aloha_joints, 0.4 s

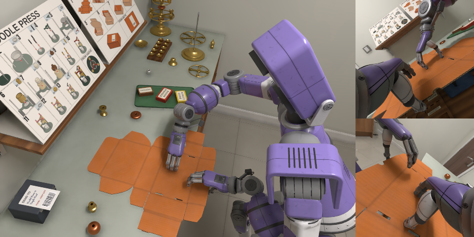R joints 84 42 -78 100 89 -53 -44, 444 -54 17, 0 0 -100, -1 100 0, 72, tips 16 1 124, 21 90 125, 4 88 124, -12 91 122. L joints 7 27 -52 138 -53 -65 58, 324 48 35, 47 -3 -88, -88 6 -47, 79, tips 15 3 124, 21 -91 126, 4 -91 125, -12 -92 122. Torso joints 410. Base. Camera 326 689 1000, 13 -71 -69, -96 -26 8
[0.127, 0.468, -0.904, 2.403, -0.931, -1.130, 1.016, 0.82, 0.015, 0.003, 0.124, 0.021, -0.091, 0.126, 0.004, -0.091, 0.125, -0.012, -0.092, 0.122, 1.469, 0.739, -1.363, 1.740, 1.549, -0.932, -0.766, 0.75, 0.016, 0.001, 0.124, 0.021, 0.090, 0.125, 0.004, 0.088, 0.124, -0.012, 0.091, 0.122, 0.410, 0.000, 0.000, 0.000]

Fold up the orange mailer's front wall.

[0.260, 0.411, -0.857, 2.476, -0.752, -1.240, 0.844, 0.66, 0.016, -0.007, 0.125, 0.021, -0.091, 0.125, 0.004, -0.091, 0.125, -0.012, -0.091, 0.122, 1.453, 0.735, -1.371, 1.718, 1.546, -0.922, -0.783, 0.77, 0.015, 0.004, 0.124, 0.021, 0.092, 0.126, 0.004, 0.094, 0.126, -0.012, 0.091, 0.122, 0.410, 0.000, 0.000, 0.000]
